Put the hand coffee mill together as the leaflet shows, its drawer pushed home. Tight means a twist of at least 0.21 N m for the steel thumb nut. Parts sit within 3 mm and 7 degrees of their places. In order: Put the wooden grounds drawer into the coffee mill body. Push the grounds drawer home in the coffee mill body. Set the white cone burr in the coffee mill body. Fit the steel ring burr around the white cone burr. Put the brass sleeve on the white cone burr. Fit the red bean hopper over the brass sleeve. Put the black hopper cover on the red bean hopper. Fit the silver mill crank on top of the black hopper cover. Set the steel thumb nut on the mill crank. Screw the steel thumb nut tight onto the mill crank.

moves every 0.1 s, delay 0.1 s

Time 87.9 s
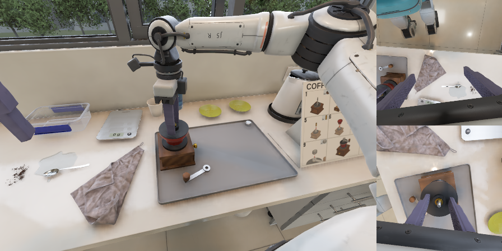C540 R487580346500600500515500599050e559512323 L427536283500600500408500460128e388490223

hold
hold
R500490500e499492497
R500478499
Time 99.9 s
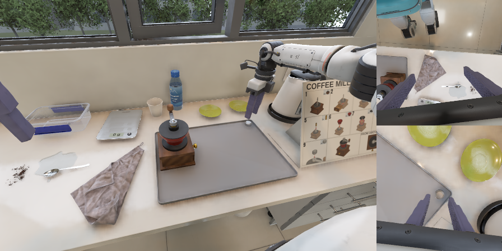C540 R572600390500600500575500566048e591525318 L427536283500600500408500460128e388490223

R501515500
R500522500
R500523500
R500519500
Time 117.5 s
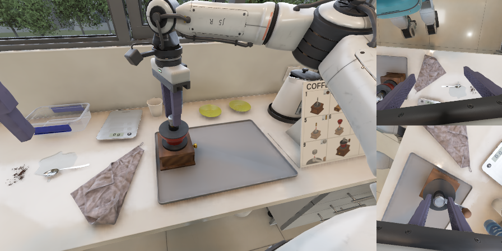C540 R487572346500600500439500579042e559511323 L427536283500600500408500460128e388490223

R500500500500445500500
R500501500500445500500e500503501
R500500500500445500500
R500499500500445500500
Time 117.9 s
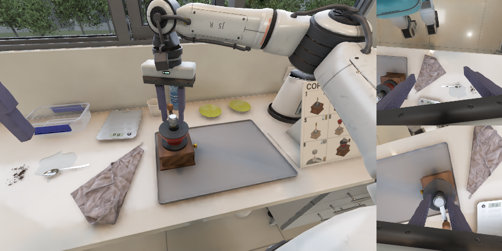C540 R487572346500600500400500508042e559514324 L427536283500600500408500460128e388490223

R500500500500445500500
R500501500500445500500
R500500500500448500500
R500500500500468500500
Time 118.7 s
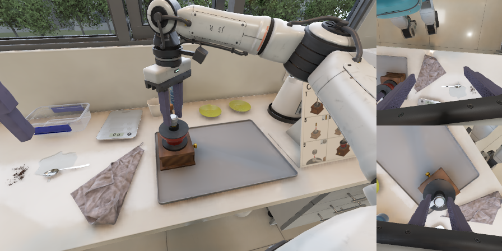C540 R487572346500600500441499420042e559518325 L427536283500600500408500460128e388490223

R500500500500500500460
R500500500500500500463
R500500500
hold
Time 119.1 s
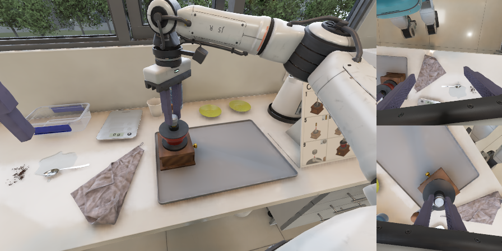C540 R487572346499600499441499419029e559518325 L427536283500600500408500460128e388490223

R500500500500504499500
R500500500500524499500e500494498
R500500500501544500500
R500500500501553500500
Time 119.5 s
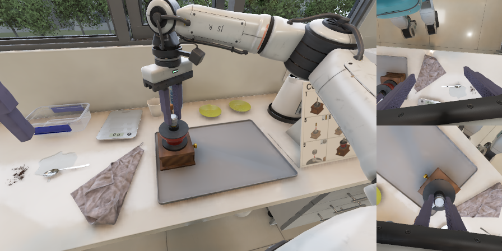C540 R487572346500600500423500436029e558517325 L427536283500600500408500460128e388490223

R500500500500555500500
R500500500500556500500
R500500500500556500500e500491497
R500500500500555500500
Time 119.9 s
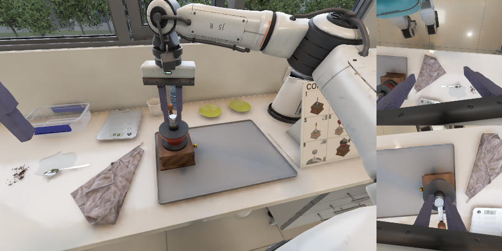C540 R487572346500600500401500514029e559515324 L427536283500600500408500460128e388490223

R500500500500555500500
R500500500500555500500
R500500500500555500500
R500500500500556500500e499491497
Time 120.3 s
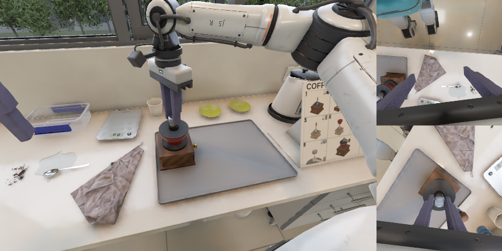C540 R487572346500600500444500583029e559511323 L427536283500600500408500460128e388490223

R500500500500556500500
R500500500500555500500
R500500500500555500500
R500500500500555500500e499491496
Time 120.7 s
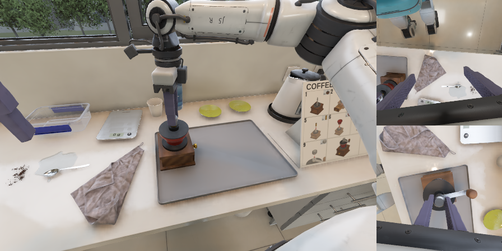C540 R487573346500600500513500599029e559508322 L427536283500600500408500460128e388490223

R500499500500555500500
R500499500500556500500
R500499500500556500500
R500499500500555500500e498489494
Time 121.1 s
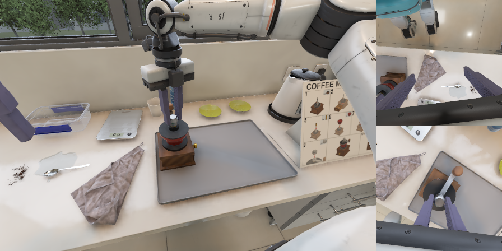C540 R487573346500600500588500547029e558505320 L427536283500600500408500460128e388490223

R500499500500555500500
R500499500500555500500
R500499500500556500500
R500499500500556500500
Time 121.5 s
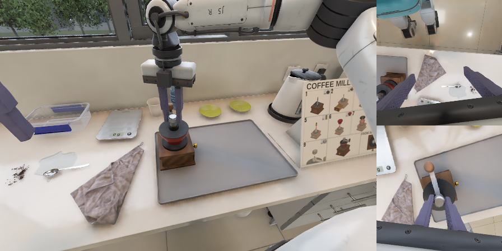C540 R487572346500600500594500467029e557501318 L427536283500600500408500460128e388490223

R500499500500555500500e496487493
R500499500500555500500
R500499500500555500500
R500499500500555499500
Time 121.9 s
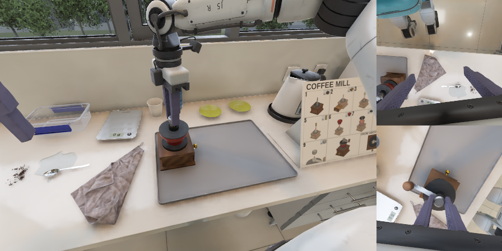C540 R487573346500600500539500408029e556496315 L427536283500600500408500460128e388490223

R500499500500552499513
R500499500500532500500
R500499500500511500500
hold
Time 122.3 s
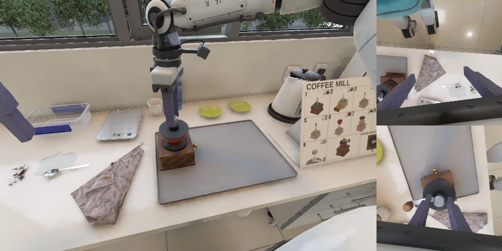C540 R487573346499600500480500402042e554492313 L427536283500600500408500460128e388491223

hold
hold
R500500500500477500500
R500500500500454500500
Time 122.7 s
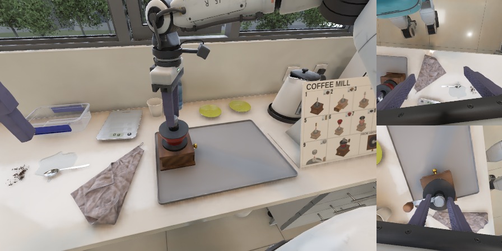C540 R487573346500600500484500401042e554492313 L427536283500600500408500460128e388491223

R500500500500445500500
R500500500500445500500e504509505
R500500500500445500500
R500500500500445500500
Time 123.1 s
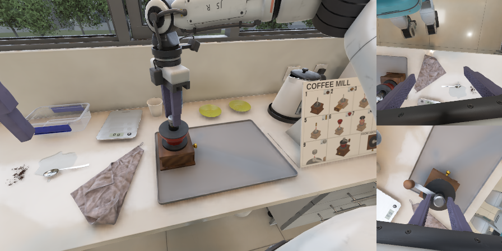C540 R487572346500600500561500421042e555496316 L426536283500600500409500460128e388490223

R501501500500445500500
R500500500500444500500
R500500500500444500500e502508505
R500500500500445500500
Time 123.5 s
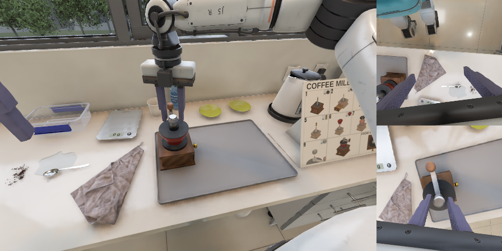C540 R487572346500600500600500493042e557501318 L427536283500600500408500460128e388490223

R500500500500445500500
R500501500499445500500
R500500500499445500500
R500500500500445500500e501506503
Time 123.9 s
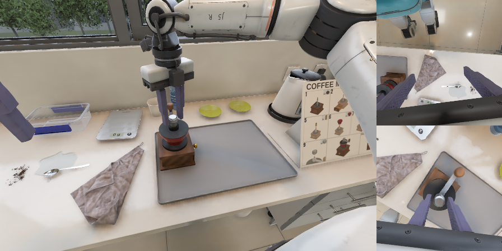C540 R487572346500600500579500561042e558505320 L427536283500600500408500460128e388490223

R500500500500445500500
R500500500500445500500
R500500500500445500500
R500500500500444500500
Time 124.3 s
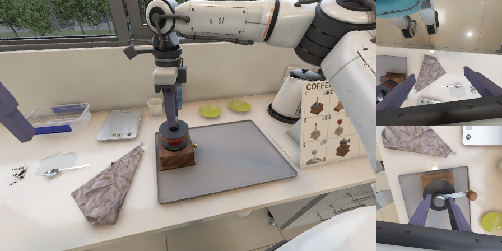C540 R488573346500600500498500600042e558509322 L427536283500600500408500460128e388491223

R500500500499444500500e500506502
R500501500499445500500
R500500500500445500500
R500500500500445500500
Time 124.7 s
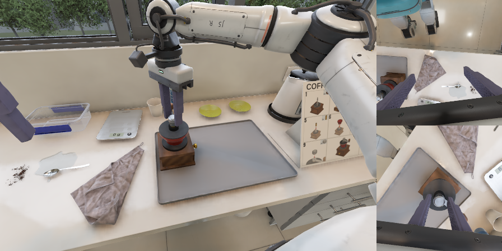C540 R487573346500600500431500573042e559512323 L426536283500600500409500460128e388491223

R500500500500445500500e500504501
R500500500500445500500
R500500500500445500500
R500500500500445500500
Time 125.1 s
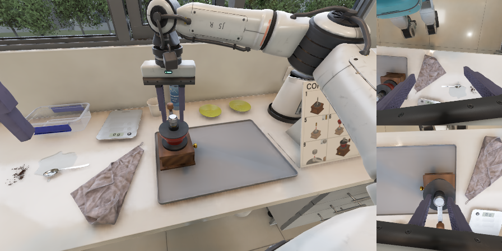C540 R487572346500600500401500488042e559514324 L427536283500600500408500460128e388490223

R500500500500445500500
R500500500500448500500e499502501
R500500500500467500500
hold
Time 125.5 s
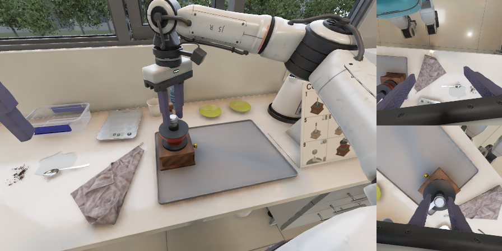C540 R488572346500600500437499422042e559517325 L427536283500600500408500460128e388490223

hold
R500501500500500500460
R500500499500500500460
R500500500500500500460
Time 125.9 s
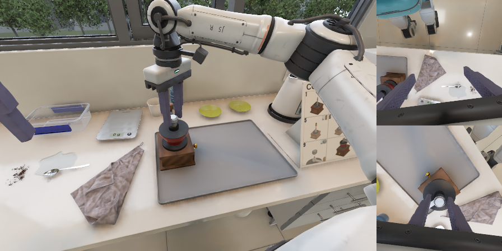C540 R488573346500600500441500419042e559517325 L427536283500600500408500460128e388490223

hold
R499500500500500500461
hold
R500500500500504500500
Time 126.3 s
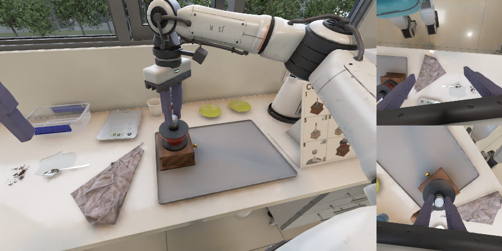C540 R487572346500600500441500419029e559517325 L427536283500600500408500460128e388490223

R500500500500524500500
R500500500500544499500
R500500500500553499500
R500500500500555500500
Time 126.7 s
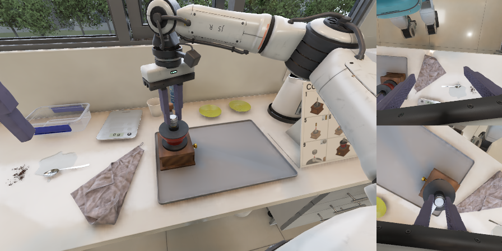C540 R487572346500600500412500453029e559516325 L427536283500600500408500460128e388490223

R500500500500556500500e501491497
R500500500500556500500
R500500500500555500500
R500500500500555499500
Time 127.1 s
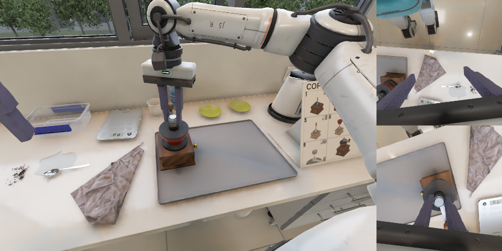C540 R487572346500600500406500534029e559513324 L427536283500600500408500460128e388490223

R500500500500555499500
R500500500500555500500
R500500500500556500500e500491497
R500500500500556500500
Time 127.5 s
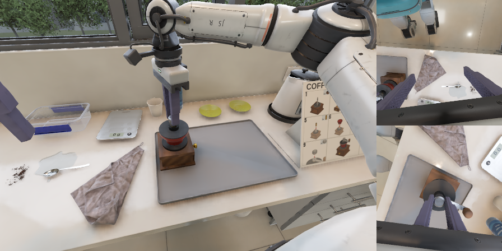C540 R487572346500600500462500592029e559511323 L427536283500600500408500460128e388490223

R501500500500555500500
R501500500500555500500
R500500500500555500500e498489495
R500500500500556500500
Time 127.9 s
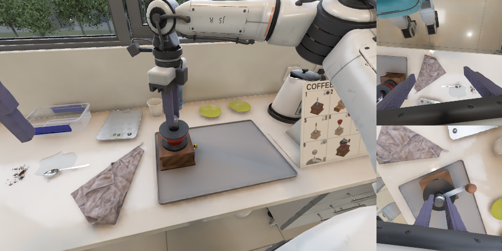C540 R487573346500600500543500590029e559508322 L427536283500600500408500460128e388490223

R500500500500556500500
R500500500500555500500
R500499500500555500500
R500499500500555500500
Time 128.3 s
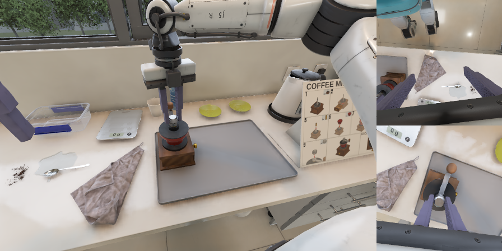C540 R487573346500600500596500528029e558504320 L427536283500600500408500460128e388490223

R500499500500555500500
R500499500500556500500e496487493
R500499500500556500500
R500499500500555500500
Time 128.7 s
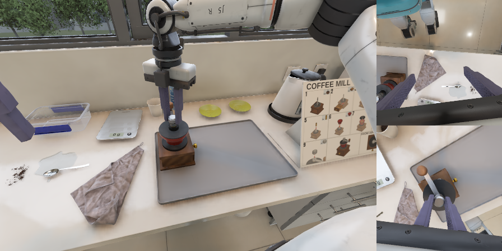C540 R487573346500600500585500448029e557500318 L427536283500600500408500460128e388490223

R500499500500555500500
R500499500500555500500
R500499500500555500500
R500499500500552500513
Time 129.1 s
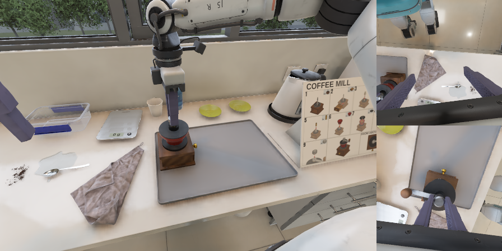C540 R487573346500600500519500402029e555495315 L427536283500600500408500460128e388490223

R500499500500532500500
R500499500500511500500
hold
hold
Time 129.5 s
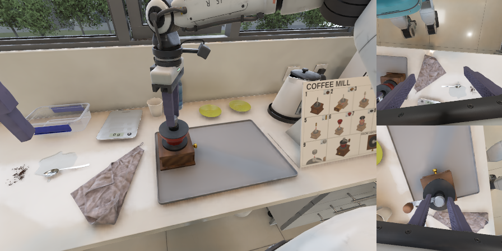C540 R487572346500600500479500402042e554493313 L427536283500600500408500460128e388490223

hold
R500500500500477500500e500503502
R500500500500454500500
R500500500500445500500
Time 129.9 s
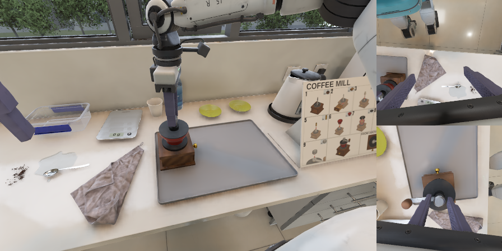C540 R487572346500600500503500400042e554493313 L426536283500600500409500460128e388490223

R500501500500445500500
R500501500500445500500
R500500500500445500500
R500500500500445499500e501508505
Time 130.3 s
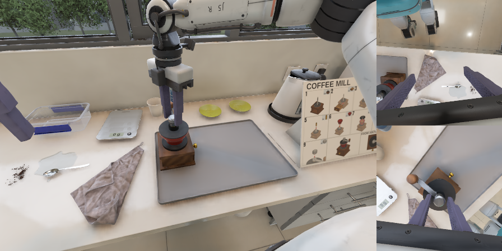C540 R487572346500600500576500435042e557498317 L427536283500600500408500460128e388490223

R500500500500445500500
R500500500500444500500
R500500500500444500500
R500500500500445500500
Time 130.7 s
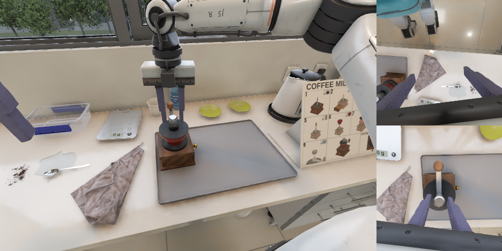C540 R487572346500600500599500513042e557503319 L427536283500600500408500460128e388490223

R500500500500445500500e502506503
R500500500500445500500
R500500500500445500500
R500501500500445500500
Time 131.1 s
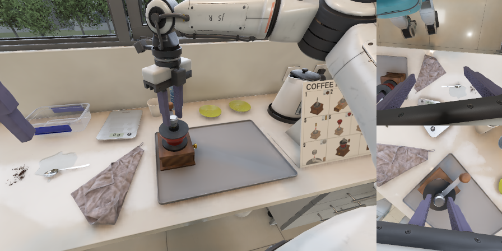C540 R487572346500600500557500582042e558506321 L427536283500600500408500460128e388491223

R500500500500445500500
R500500500499445500500e500506502
R500500500499444500500
R500500500500444500500
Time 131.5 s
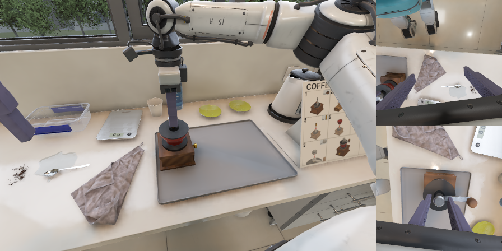C540 R487572346500600500477500597042e559510322 L426536283500600500409500460128e388490223

R500500500500445500500
R500500500500445500500
R500500500500445500500e500503501
R500500500500445500500
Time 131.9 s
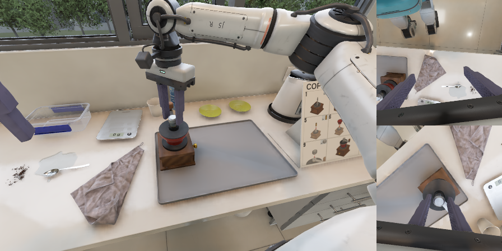C540 R487572346500600500412500548042e559513324 L427536283500600500408500460128e388490223

R500500500500445500500
R500501500500445500500
R500501500500445500500
R500500500500444500500
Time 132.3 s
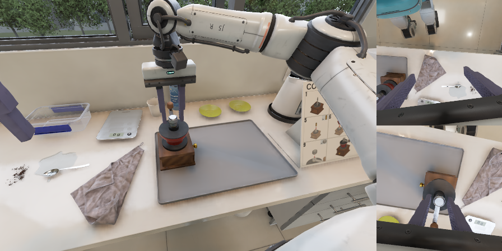C540 R487572346499600500405499468042e559516324 L427536283500600500408500460128e388490223

R500500500500448500500e499502501
R500500500500468500500
hold
hold
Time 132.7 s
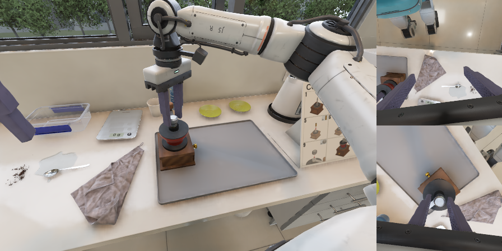C540 R487573346499600500440499420042e559517325 L427536283500600500408500460128e388491223

R500500500500500500460
R500500500500500500460
R500500500500500500460
R500500500500500500470
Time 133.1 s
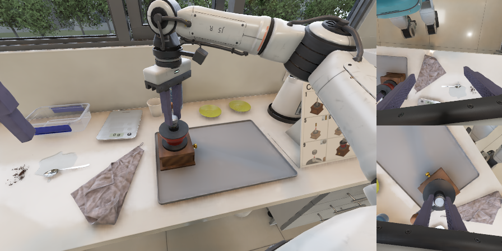C540 R487573346500600500440499420030e559517325 L427536283500600500408500460128e388491223

R500500500500504499500
R500500500500523499500
R500500500500543500500
R500500500501552500500
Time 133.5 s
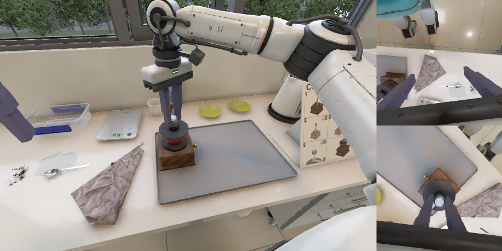C540 R487573346500600499423500436029e558517325 L427536283500600500408500460128e388491223

R500500500501554500500
R500500500500555500500e500491497
R500499500500555500500
R500499500500554500500
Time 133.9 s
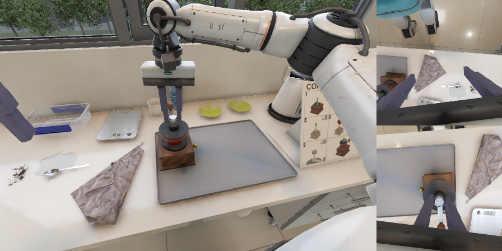C540 R487573346500600500401500512029e559514324 L426536283500600500409500460128e388490223

R500499500500554500500
R500499500500555500500
R500499500500555500500
R500499500500554500500e499491497
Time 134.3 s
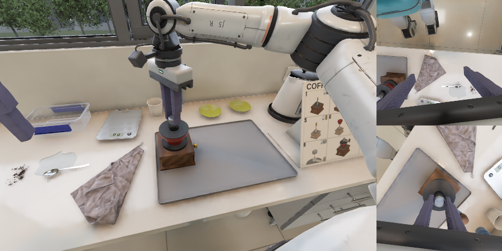C540 R487573346500600500441500581029e559512323 L427536283500600500408500460128e388490223

R500499500500554500500
R500499500500555500500
R500499500500555500500
R500499500500554500500e498491496
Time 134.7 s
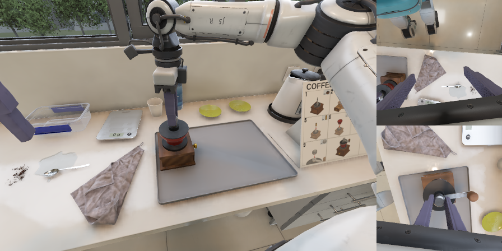C540 R487573346500600500520500598029e559509322 L427536283500600500408500460128e388490223

R500499500500554500500
R500499500500555500500
R500499500500555500500
R500499500500554500500e498489495
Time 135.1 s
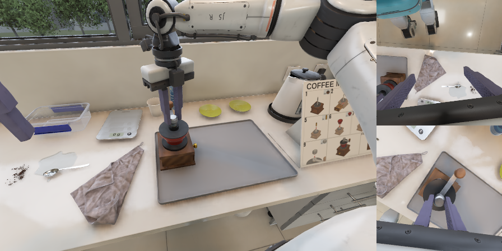C540 R487572346500600500585500552029e558505320 L427536283500600500408500460128e388490223

R500499500500554500500
R500499500500554500500
R500499500500555500500
R500499500500555500500
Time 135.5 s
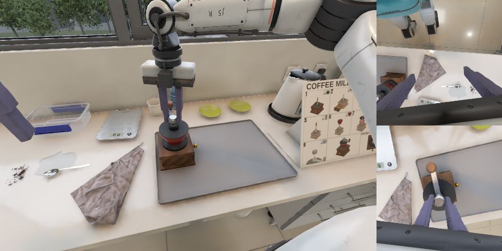C540 R487573346500600500596500474029e557502319 L427536283500600500408500460128e388490223

R500499500500554500500e496488493
R500499500500554500500
R500499500500551500500
R500499500500532500500
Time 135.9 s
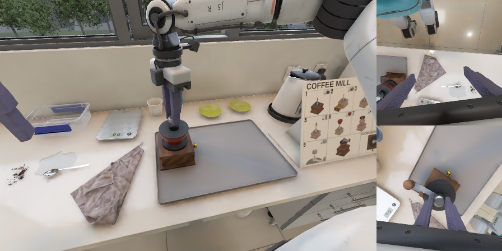C540 R487573346500600500547500412029e556497316 L427536283500600500408500460128e388490223

R500499500500512500500
hold
hold
hold
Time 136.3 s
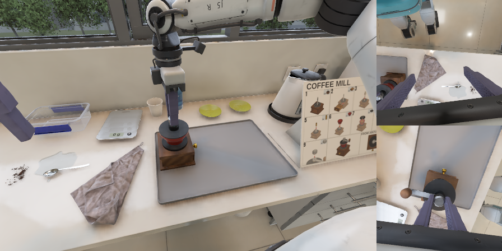C540 R487573346500600500530500405029e556496315 L427536283500600500408500460128e388490223

hold
R501498500
hold
hold
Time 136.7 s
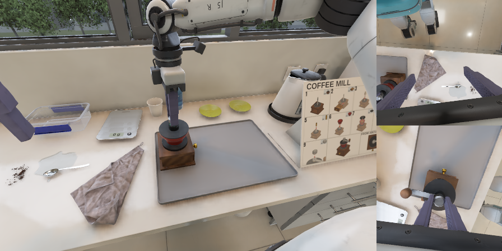C540 R487573346500600500530500405029e556496315 L427536283500600500408500460128e388490223

R500498500500517499500
R500498500500531499500
R500498500500523500500
R500499500500508500500
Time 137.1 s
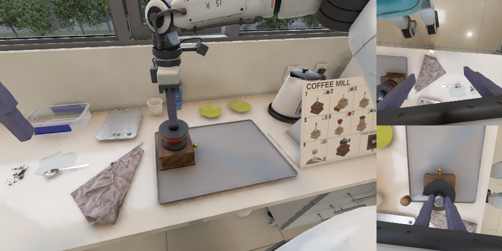C540 R487572346500600500503500400029e555494314 L427536283500600500408500460128e388490223

hold
hold
R500499500500501500514
hold
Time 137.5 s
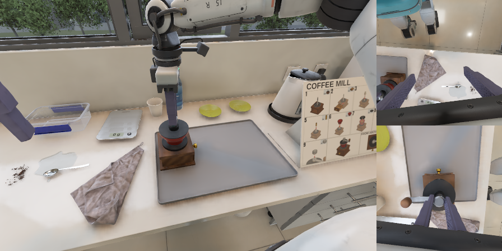C540 R487572346500600500501500400028e555494314 L427536283500600500408500460128e388490223

hold
hold
R500498500
R500489500
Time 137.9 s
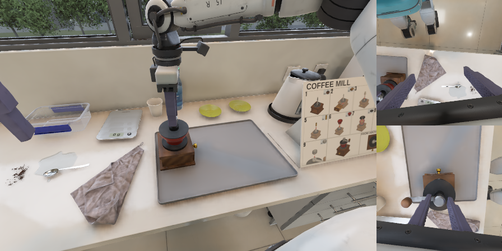C540 R488572346500600500500500400043e555494314 L427536283500600500408500460128e388490223

R502478499
R512469495
R523465491500500500540
R532467487500500500540
